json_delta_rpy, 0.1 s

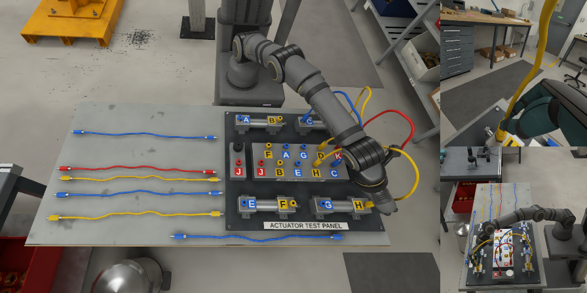R 640 331 929, -14 48 -86, 96 28 0, 0, tips 13 32 105, 13 47 106, 6 38 53. Base. Camera 754 -136 1482, -44 5 -89, 0 100 5

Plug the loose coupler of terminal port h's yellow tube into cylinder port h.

{"arm": {"position": {"x": 0.3, "y": 0.1, "z": -0.3}}}
